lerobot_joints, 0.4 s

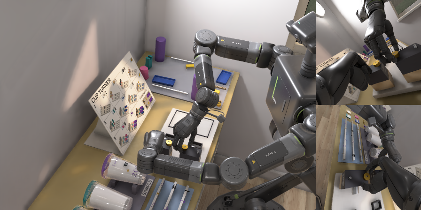R joints 96 20 -105 109 54 -58 68, 437 51 926, 1 0 -100, 82 58 0, 39, tips 15 19 124, 23 74 125, 7 74 125, -10 40 65, -22 39 59. L joints 69 19 -65 43 133 -82 -90, 536 36 918, -16 -53 -84, 18 82 -55, 0, tips 21 -44 80, 17 -49 125, 6 -43 75, -10 -40 67, -22 -39 60. Torso joints 297. Base. Camera 669 1136 2029, -8 -77 -63, -100 6 6
{"right_j1.pos": 96.1, "right_j2.pos": 19.8, "right_j3.pos": -104.7, "right_j4.pos": 109.2, "right_j5.pos": 53.7, "right_j6.pos": -57.7, "right_j7.pos": 68.4, "right_grip.pos": 41, "right_thumb_x.pos": 15.1, "right_thumb_y.pos": 19.4, "right_thumb_z.pos": 124.0, "right_index_x.pos": 23.4, "right_index_y.pos": 73.9, "right_index_z.pos": 125.3, "right_middle_x.pos": 6.6, "right_middle_y.pos": 73.7, "right_middle_z.pos": 124.7, "right_ring_x.pos": -9.9, "right_ring_y.pos": 40.0, "right_ring_z.pos": 65.1, "right_little_x.pos": -21.6, "right_little_y.pos": 39.5, "right_little_z.pos": 59.3, "left_j1.pos": 68.7, "left_j2.pos": 18.5, "left_j3.pos": -64.8, "left_j4.pos": 43.3, "left_j5.pos": 133.2, "left_j6.pos": -82.4, "left_j7.pos": -90.1, "left_grip.pos": 0, "left_thumb_x.pos": 21.0, "left_thumb_y.pos": -44.2, "left_thumb_z.pos": 80.4, "left_index_x.pos": 16.9, "left_index_y.pos": -48.8, "left_index_z.pos": 124.8, "left_middle_x.pos": 5.9, "left_middle_y.pos": -43.4, "left_middle_z.pos": 74.6, "left_ring_x.pos": -9.7, "left_ring_y.pos": -40.3, "left_ring_z.pos": 66.5, "left_little_x.pos": -22.4, "left_little_y.pos": -38.7, "left_little_z.pos": 60.1, "t1.pos": 296.7, "forward.pos": 0.0, "left.pos": 0.0, "turn_left.pos": 0.0}

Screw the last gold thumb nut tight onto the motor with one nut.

{"right_j1.pos": 99.0, "right_j2.pos": 21.8, "right_j3.pos": -102.8, "right_j4.pos": 110.8, "right_j5.pos": 57.9, "right_j6.pos": -57.9, "right_j7.pos": 64.8, "right_grip.pos": 41, "right_thumb_x.pos": 14.9, "right_thumb_y.pos": 19.6, "right_thumb_z.pos": 124.0, "right_index_x.pos": 23.8, "right_index_y.pos": 74.5, "right_index_z.pos": 125.3, "right_middle_x.pos": 6.6, "right_middle_y.pos": 73.6, "right_middle_z.pos": 124.7, "right_ring_x.pos": -9.9, "right_ring_y.pos": 40.0, "right_ring_z.pos": 66.0, "right_little_x.pos": -20.8, "right_little_y.pos": 38.6, "right_little_z.pos": 59.9, "left_j1.pos": 68.1, "left_j2.pos": 18.0, "left_j3.pos": -65.3, "left_j4.pos": 42.4, "left_j5.pos": 132.4, "left_j6.pos": -81.9, "left_j7.pos": -90.8, "left_grip.pos": 0, "left_thumb_x.pos": 21.1, "left_thumb_y.pos": -44.4, "left_thumb_z.pos": 79.9, "left_index_x.pos": 16.9, "left_index_y.pos": -41.1, "left_index_z.pos": 121.8, "left_middle_x.pos": 6.2, "left_middle_y.pos": -43.4, "left_middle_z.pos": 75.4, "left_ring_x.pos": -9.6, "left_ring_y.pos": -40.1, "left_ring_z.pos": 67.1, "left_little_x.pos": -22.8, "left_little_y.pos": -38.6, "left_little_z.pos": 60.8, "t1.pos": 296.2, "forward.pos": 0.1, "left.pos": 0.1, "turn_left.pos": 0.0}
